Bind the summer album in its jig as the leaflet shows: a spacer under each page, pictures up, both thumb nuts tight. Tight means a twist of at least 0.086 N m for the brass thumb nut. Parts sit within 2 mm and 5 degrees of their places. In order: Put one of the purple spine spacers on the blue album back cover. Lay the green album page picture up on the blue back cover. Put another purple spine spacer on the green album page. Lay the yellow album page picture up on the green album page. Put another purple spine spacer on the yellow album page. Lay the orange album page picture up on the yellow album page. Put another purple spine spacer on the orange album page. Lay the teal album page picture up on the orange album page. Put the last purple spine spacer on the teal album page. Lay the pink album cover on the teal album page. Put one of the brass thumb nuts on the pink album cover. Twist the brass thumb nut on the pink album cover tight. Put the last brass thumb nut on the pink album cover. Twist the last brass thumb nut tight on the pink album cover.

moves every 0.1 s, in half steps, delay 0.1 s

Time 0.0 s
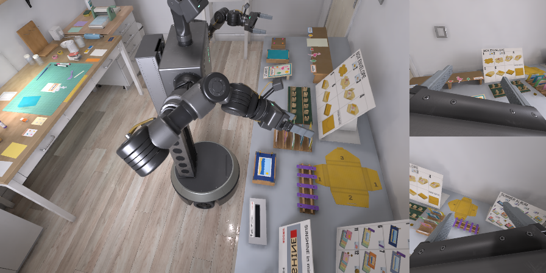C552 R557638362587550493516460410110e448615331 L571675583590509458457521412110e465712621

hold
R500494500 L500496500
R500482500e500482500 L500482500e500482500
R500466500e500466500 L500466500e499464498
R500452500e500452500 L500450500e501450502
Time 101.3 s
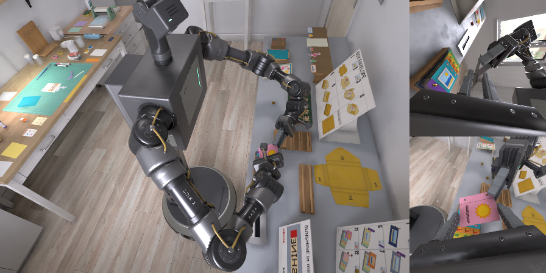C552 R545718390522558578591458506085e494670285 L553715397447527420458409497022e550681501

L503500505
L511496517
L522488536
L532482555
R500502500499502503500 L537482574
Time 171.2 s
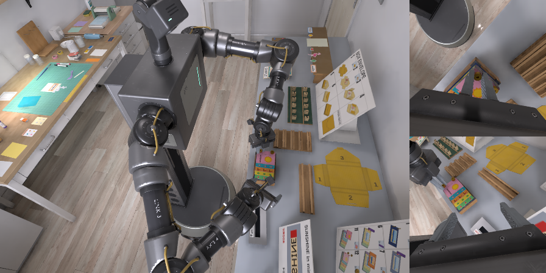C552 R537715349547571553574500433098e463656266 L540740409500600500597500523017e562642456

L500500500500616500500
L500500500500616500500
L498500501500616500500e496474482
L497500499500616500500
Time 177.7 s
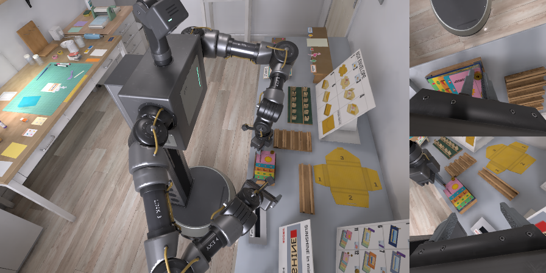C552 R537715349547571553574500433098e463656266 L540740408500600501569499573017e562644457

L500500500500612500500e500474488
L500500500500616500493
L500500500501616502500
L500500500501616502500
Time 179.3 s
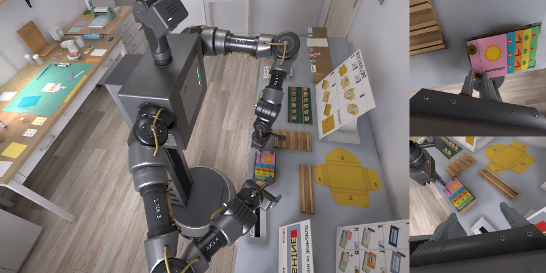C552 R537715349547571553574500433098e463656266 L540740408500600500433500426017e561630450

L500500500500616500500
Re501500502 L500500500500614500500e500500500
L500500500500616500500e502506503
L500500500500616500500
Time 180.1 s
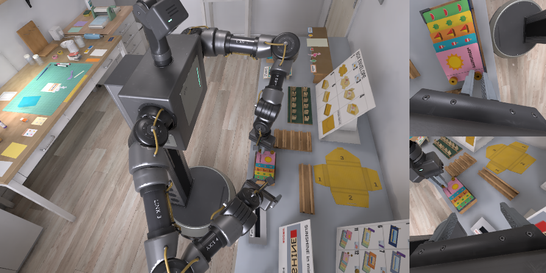C552 R537715349547571553574500433098e463657266 L540740408500600500429500570017e561631450

L498500501501616502500
L500500500501608502515
L500500500500576500508
L500500500500538500500
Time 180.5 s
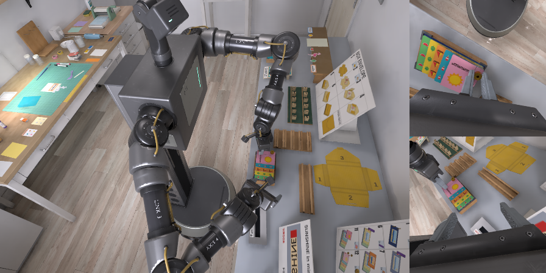C552 R537715349547571553574500433098e463657266 L540740408500600500501500600019e560629449

L500500500500514500500
hold
hold
hold
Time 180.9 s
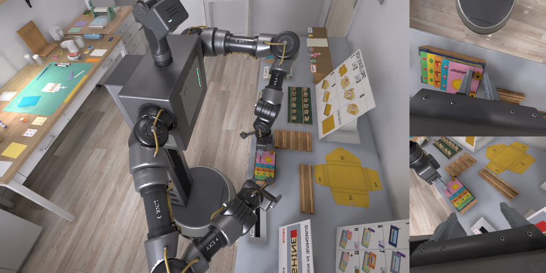C552 R537715349547571553574500433098e463657266 L540740408500600500518500598025e560628448

hold
L498500501500454500500
L498500501500408500500
L501500502500384500500
L501500502500382500500
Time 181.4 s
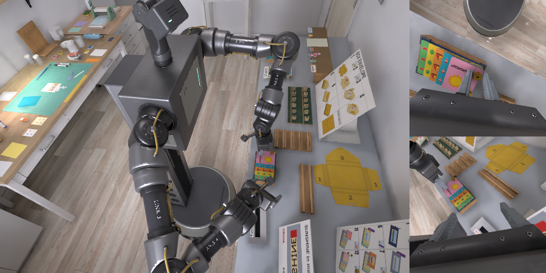C552 R537715348547571553574500433098e463657266 L539740408500600500488500599025e561630450

L501500502500382500500
L498500501500382500500
L500500500499384498500e503520512
L500500500499384498500
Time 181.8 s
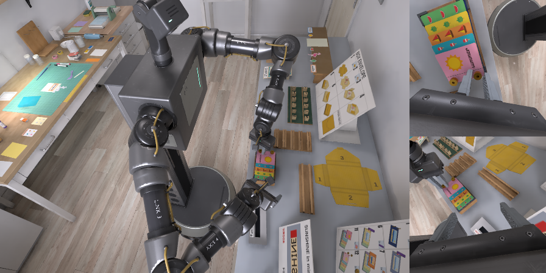C552 R537715349547571553574500433098e463657266 L540740409500600500419500558025e562636454

L500500500500384500500
L498500501500384500500
L500500500500382500500
L500500500500384500500
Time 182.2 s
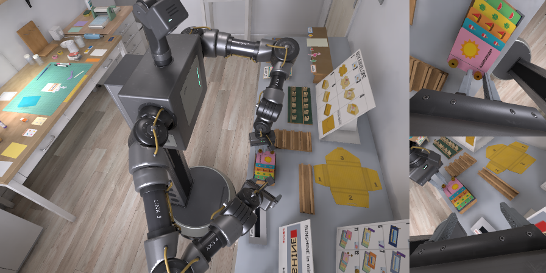C552 R537715349547571553574500433098e463657266 L540740409500600500402500481025e562641456

L500500500500382500500e500518507
L498500501500382500500
L500500500500384500500e500500500
L500500500500384500500e500494496
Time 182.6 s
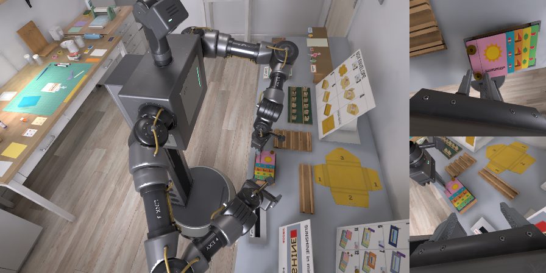C552 R537715349547571553574500433098e463657266 L539740409500600500448500415025e562645458

L500500500500384500500
L500500500500382500500e500494496
L500500500500382500500
L500498500500384500500e500500500
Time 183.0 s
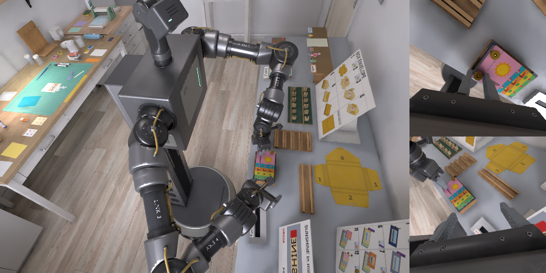C552 R537715349547571553574500433098e463657266 L540740408500600500527500404025e562645458

L498500501500384500500e500500500
L500500500500384500500
L500500500500380500500e499504498
L500500500500382500500e501492497
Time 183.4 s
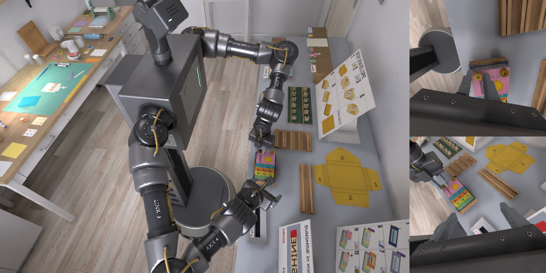C552 R537715349547571553574500433098e463657266 L539740408500600500589500454025e562645458

L498500501500382500500
L500498500500384500500e499510503
L500500500500382500500e501498502
L501500502500390500486
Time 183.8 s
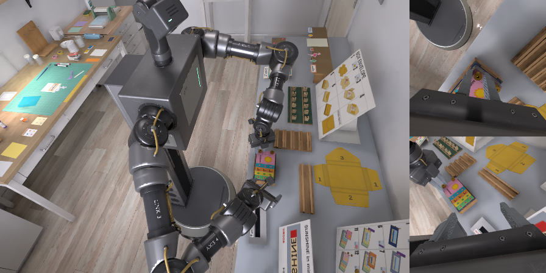C552 R537715348547571553574500433098e463657266 L539740408500600500594500533025e562646458

L500500500500434500500e501496502
L498500501500488500500
L500500500500548500500
L500500500500588500500
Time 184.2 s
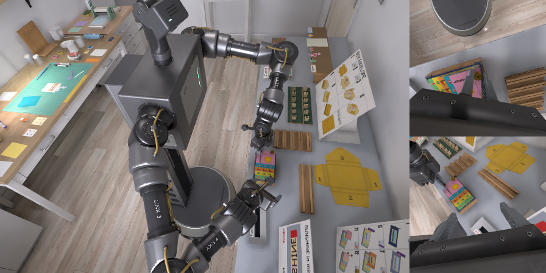C552 R537715349547571553574500433098e463657266 L540740408500600500568500573017e562645458

L500500500500610500493e500476488
L500500500500614500500
L500500500500614500500
L500500500500616500500e498474485
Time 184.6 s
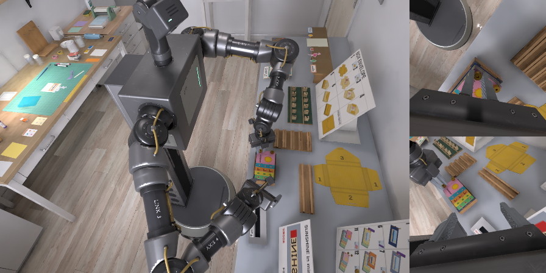C552 R537715349547571553574500433098e463657266 L540740408500600500599500514017e562641456

L500500500500614500500
L500500500500614500500
L500500500500614500500
L500500500500614500500e494474483
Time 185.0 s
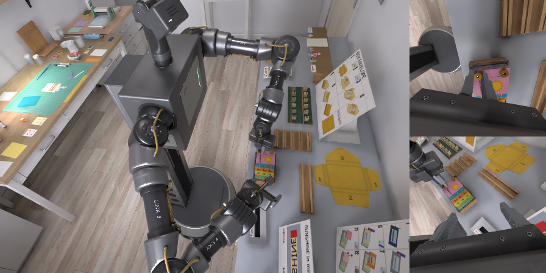C552 R537715349547571553574500433098e463657266 L540740408500600500579500438017e562636454

L500500500500614500500
L500500500500614500500
L498500501500614500500e496492490
L498500501499614498500e500498496
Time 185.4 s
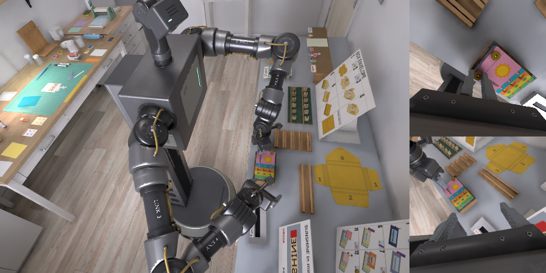C552 R537715349547571553574500433098e463657266 L540740408500600500511500401017e561632451

L501500502499612498500
L501500502500614500500e500502500
L500500500500614500500
Re500502500 L500502500500614500500e498498497
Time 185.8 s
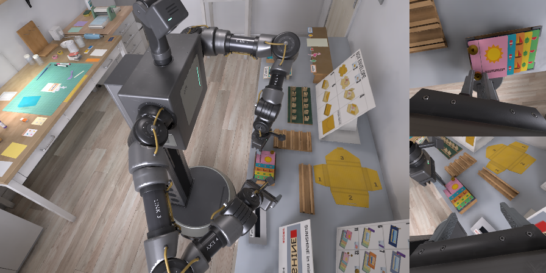C552 R537715349547571553574500433098e463656266 L540740408500600500437500423017e561631450

L500500500500614500500e500504500
L500500500500614500500
L500500500500616500500e502506503
L500500500500614500500
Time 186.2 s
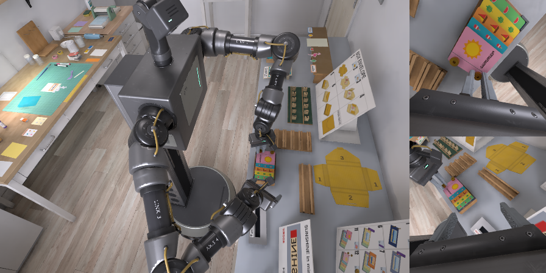C552 R537715349547571553574500433098e463657266 L540740408500600500400500491016e561631450

Re501500502 L498502501500616500500e499498498
L498500501500608500500e501504502
L498500501500578500500
L498500501500542500500
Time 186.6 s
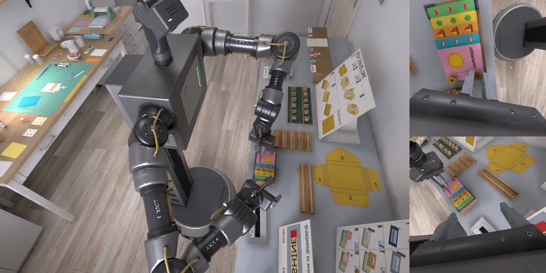C552 R537715349547571553574500433098e463657266 L540740408500600500423500563018e561631450

hold
hold
hold
L500500500500526500500
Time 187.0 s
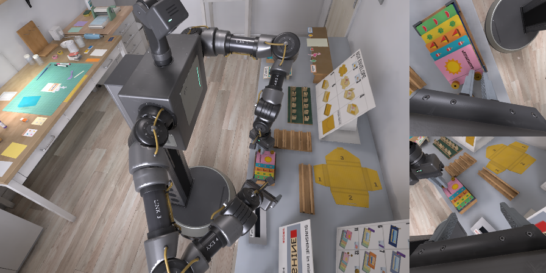C552 R537715349547571553574500433098e463657266 L539740408500600500436500576017e561631450

L500500500500548500500
L500500500500540500500
hold
hold
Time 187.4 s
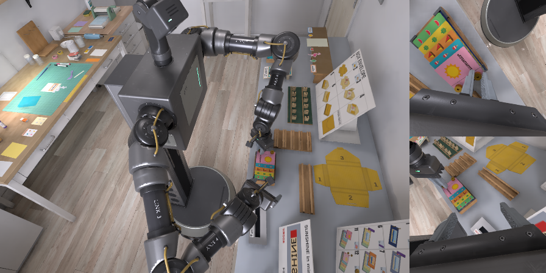C552 R537715349547571553574500433098e463657266 L539740408500600500454500589016e561630449

hold
L500500500500526500500e504516510
L500500500500546500500
L498500501500538500500
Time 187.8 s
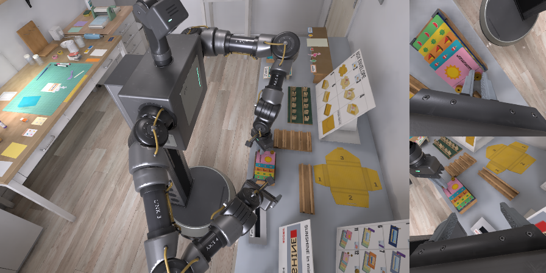C552 R537715349547571553574500433098e463657266 L540740408500600500460500592016e561630450

L501500502500518500500
hold
hold
hold
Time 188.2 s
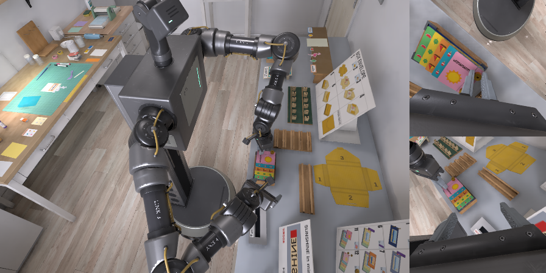C552 R537715348547571553574500433098e463657266 L539740408500600500476500597016e561631450

hold
L500500500500526500500
L500500500500546500500
L498500501500540500500
hold
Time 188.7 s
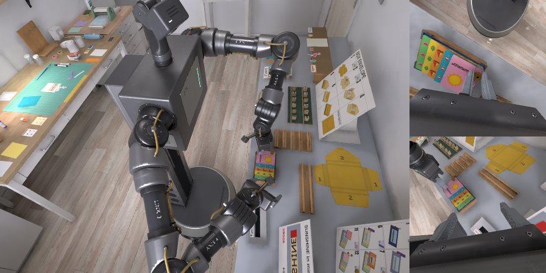C552 R537715349547571553574500433098e463657266 L540740408500600500494500600017e561630450

hold
hold
L500500500500502500517
hold
hold
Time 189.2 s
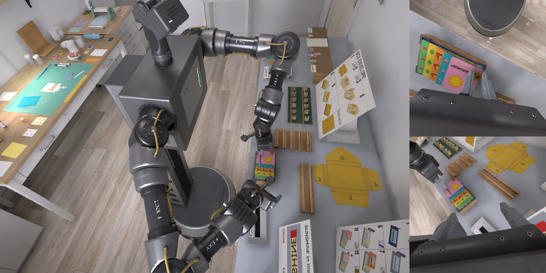C552 R537715349547571553574500433098e463657266 L539740408500600500498500600019e561630449

hold
L500492500
L500480500
L499458503
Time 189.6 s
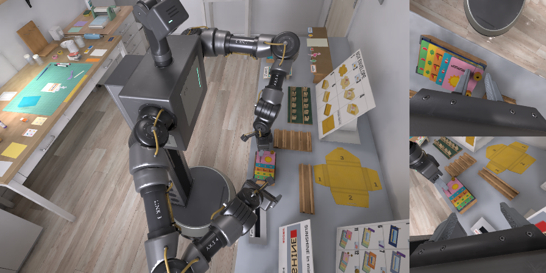C552 R537715349547571553574500433098e463657266 L539740408500600500499500600034e561629449

L498434508
L492420521
L487414536
L483420548
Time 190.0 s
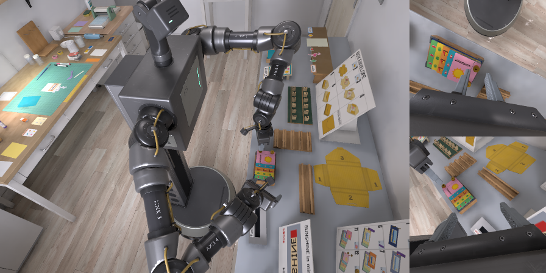C552 R537715348547571553574500433098e463657266 L539728410500600500499500600034e561619452

L484426553
L485444547
L488458534
L493476519
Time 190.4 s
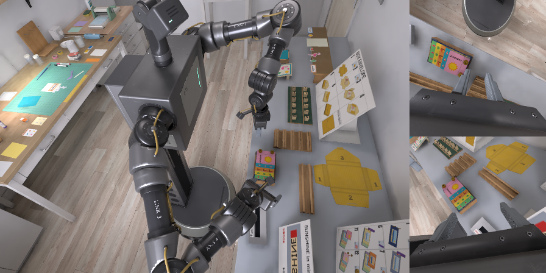C552 R537715349547571553574500433098e463657266 L536713420500600499499501600034e561607462

L497490507
hold
L501500502
hold
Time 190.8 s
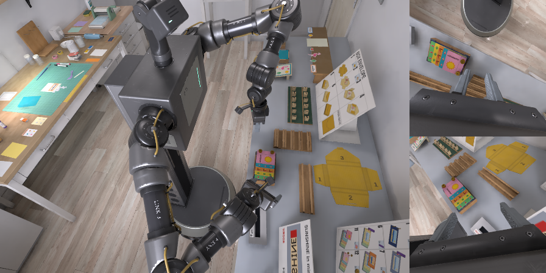C552 R537715348547571553574500433098e463657266 L535710422500600500499500600034e560604464

hold
hold
hold
hold
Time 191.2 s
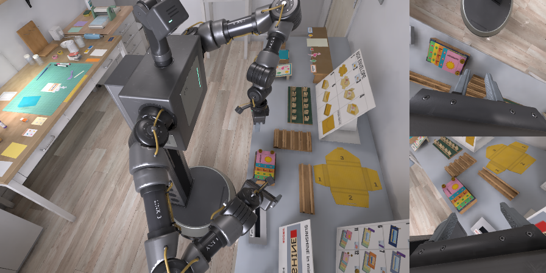C552 R537715349547571553574500433098e463657266 L535710422500600500499500600034e560604464

hold
hold
hold
hold
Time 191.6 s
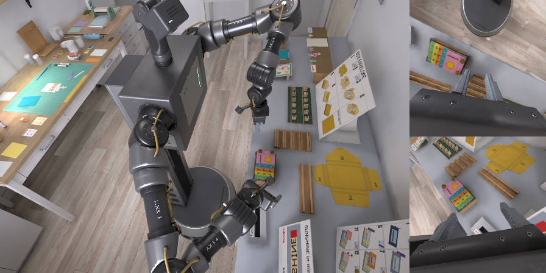C552 R537715349547571553574500433098e463657266 L535710422500600500499500600034e560604464

hold
hold
hold
hold
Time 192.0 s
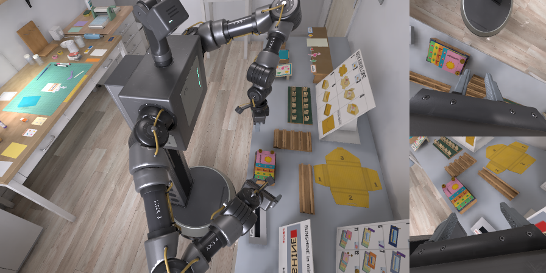C552 R537715349547571553574500433098e463657266 L535710422500600500499500600034e560604464

done
